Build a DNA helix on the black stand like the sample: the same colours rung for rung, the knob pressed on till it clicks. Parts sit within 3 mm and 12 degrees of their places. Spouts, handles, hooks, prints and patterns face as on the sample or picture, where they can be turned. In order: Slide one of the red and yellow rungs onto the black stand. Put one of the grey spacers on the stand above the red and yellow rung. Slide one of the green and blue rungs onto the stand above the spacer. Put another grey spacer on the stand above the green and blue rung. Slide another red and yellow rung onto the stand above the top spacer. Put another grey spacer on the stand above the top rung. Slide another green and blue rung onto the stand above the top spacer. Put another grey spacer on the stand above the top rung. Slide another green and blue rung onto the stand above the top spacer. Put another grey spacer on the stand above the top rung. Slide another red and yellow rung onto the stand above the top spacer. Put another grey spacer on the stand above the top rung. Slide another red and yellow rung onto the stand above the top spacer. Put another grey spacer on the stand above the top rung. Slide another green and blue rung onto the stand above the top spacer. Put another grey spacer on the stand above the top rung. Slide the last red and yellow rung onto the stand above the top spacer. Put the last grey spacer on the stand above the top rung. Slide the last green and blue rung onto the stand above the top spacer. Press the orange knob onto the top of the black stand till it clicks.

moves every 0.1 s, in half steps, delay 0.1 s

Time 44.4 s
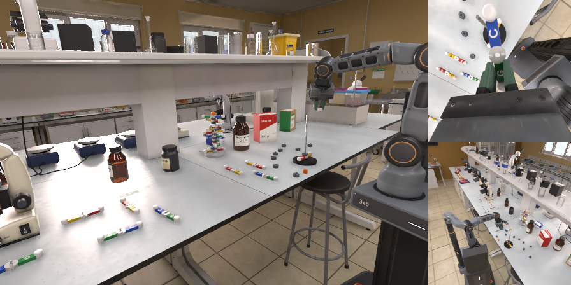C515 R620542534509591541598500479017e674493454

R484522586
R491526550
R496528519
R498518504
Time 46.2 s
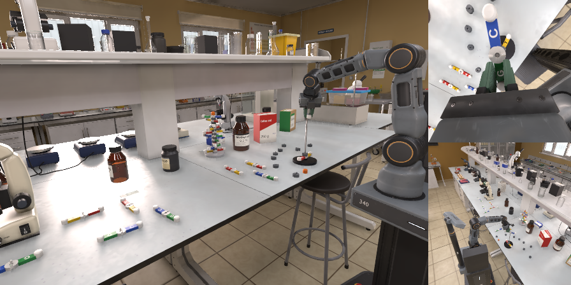C515 R616553553509591541598500480017e663493467

R500500500
hold
R500508500
R500520500
R500544500
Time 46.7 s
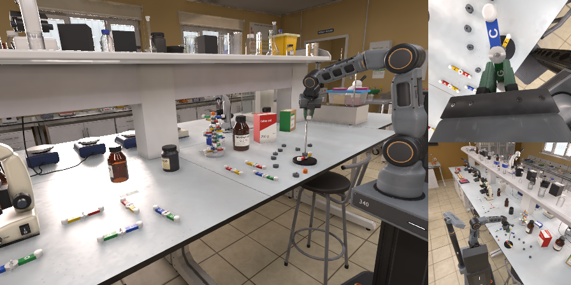C515 R616554553509591541598500480017e663493467

R500568500
R498592501
R500612500
R500618500
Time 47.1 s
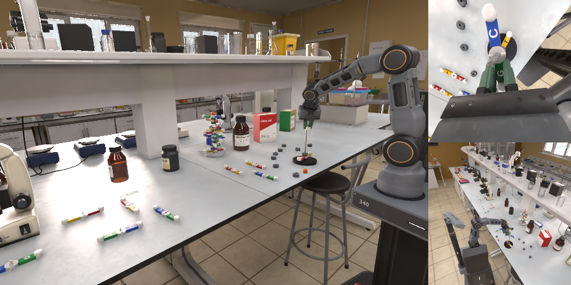C515 R616571553509591541598499479017e661494470

R500614500
R500602500
R500582500
R500560500
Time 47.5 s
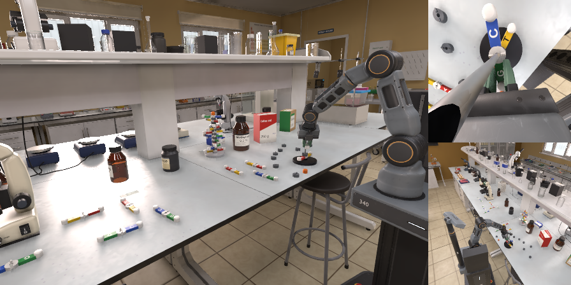C515 R616594553509591541598499480017e654497479

R500540500
R500524500
R500512500
R500504500500500500518
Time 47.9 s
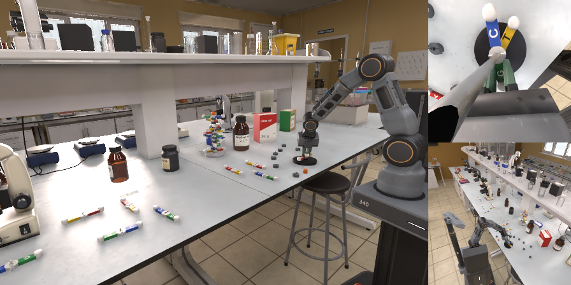C515 R616602553509591541598500480017e650499484

R500502500
hold
hold
hold
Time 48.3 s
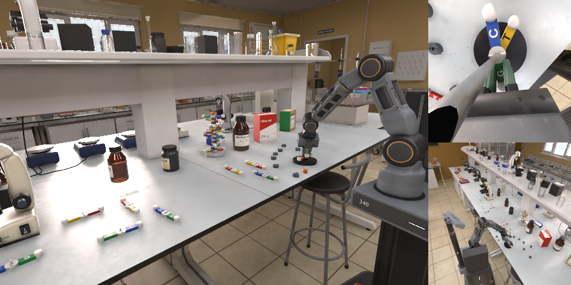C515 R616602553509591541598500480019e650499484

hold
hold
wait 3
R497488488498496501515
R496476476494490502500
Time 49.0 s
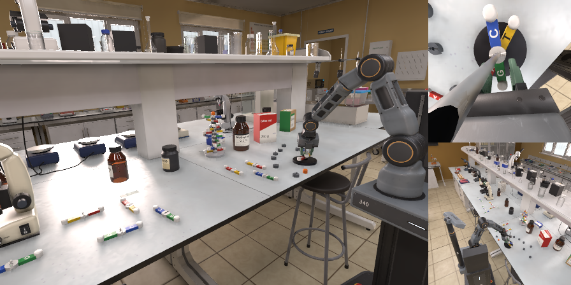C515 R616602553509591541598500480035e650499484

R501474470488478501500
R508478473481470501500
R517482479477468501500
R528488481476468500500
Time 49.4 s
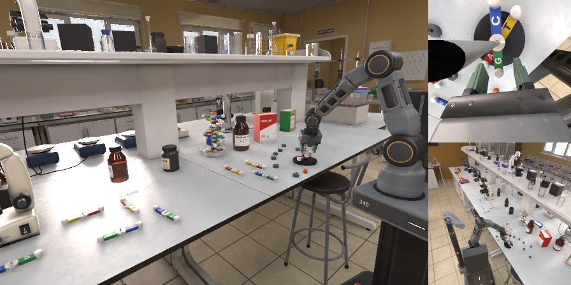C515 R616597547503594534600499494050e655497479

R546492486469468497500
R562494492464466493500
R577494503460460491500
R585496515458454488500
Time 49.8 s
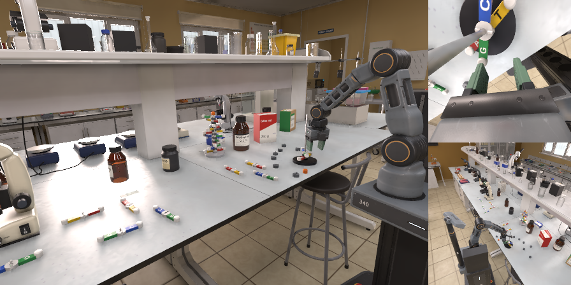C515 R626595544499599512598499518050e659496478

R586496531457448483500
R583496543461442478500
R576496555466438475500
R572494562469434473500
